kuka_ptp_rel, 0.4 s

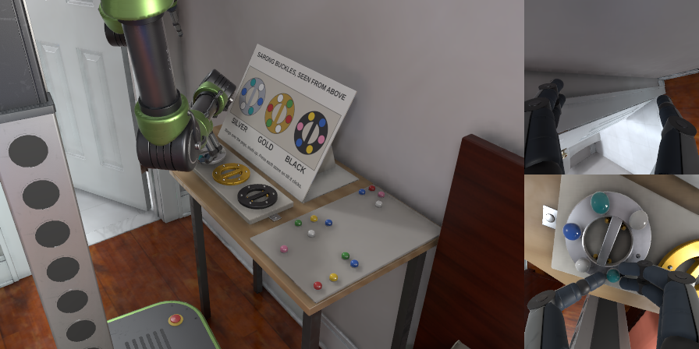R joints -53 4 87 38 -78 105, 288 162 25, 0 0 -100, 55 -83 0, 16, tips 0 -17 130, 12 17 131, -12 17 132. L joints 57 28 89 9 -107 12, 452 761 259, 41 63 -66, -16 -66 -73, 126, tips 0 75 145, 12 -74 147, -12 -74 147. Torso joints 694. Base. Camera -102 -991 749, 38 75 -54, 89 -45 -1

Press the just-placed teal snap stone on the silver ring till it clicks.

R: PTP_REL {A1 1.11, A2 -0.63, A3 3.42, A4 -0.12, A5 -2.86, A6 0.86}
R: GRIP(18.9)
R: SET_thumb({thumb_x 0.0, thumb_y -1.2, thumb_z 0.9})
R: SET_index({index_x 0.0, index_y -1.1, index_z 0.0})
L: PTP_REL {A1 -0.02, A2 -0.03, A3 0.07, A4 -0.01, A5 -0.03, A6 0.02}
